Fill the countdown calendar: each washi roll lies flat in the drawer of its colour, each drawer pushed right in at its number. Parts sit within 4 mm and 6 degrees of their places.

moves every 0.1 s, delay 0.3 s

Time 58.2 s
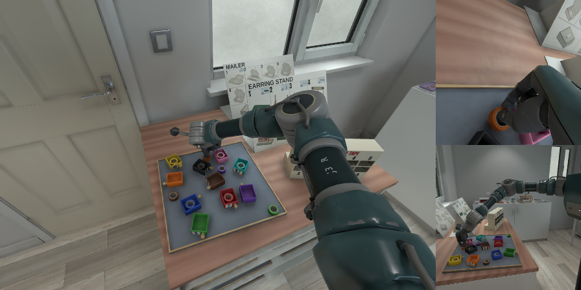C542 R490645392500600500526500596000t515540624i516555625m506544572r490540563l479540557e546556328 E477542

R500495499
R500489499
R499480498
R498474496
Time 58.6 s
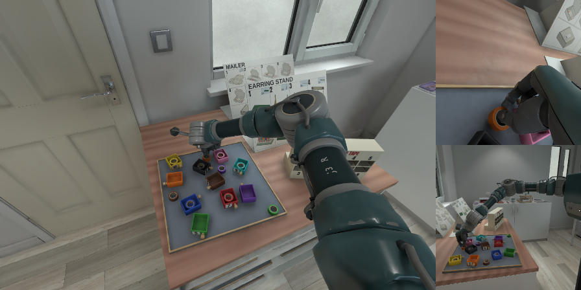C542 R490645392500600500526500596000t515539624i517556625m506544568r490540560l479540555e546556328 E477542

R491475489502504499500
R483483480504508498500
R473491471506513497500i500494498r500501499e472493501
R469497465507516497500t501507498i501493498m500500499
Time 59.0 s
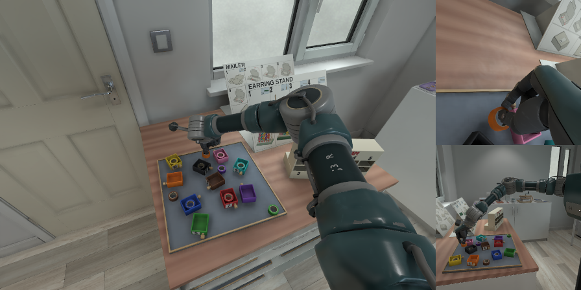C542 R490638392500600500526500596000t515539624i517556625m506544567r490541560l479541554e548552328 E477542

R466499462507517496500t501506498i501494498
R466500462506517496500t501507498i501493498l500500499
R466500463506517495500t501508498i501491497m500500498r500501499
R468501463506516495500t501510498i501490497r500501498l500501498
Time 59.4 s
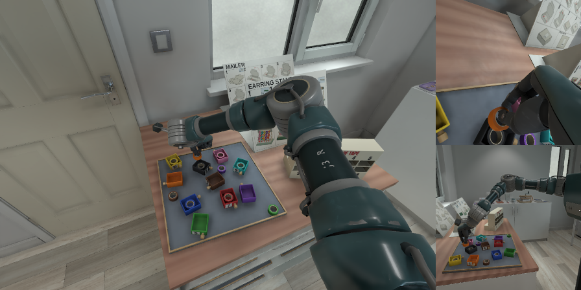C542 R480633382504600507542492590000t515539624i516556625m506544567r490541559l479541554e538549328 E477542

R473500469505513496500t501509497i502492497m500501498
R481500478504510497500t501507498i501493498
R491500489502505498500t501505498i501495498
R497500495m500499501r500500501l501499501
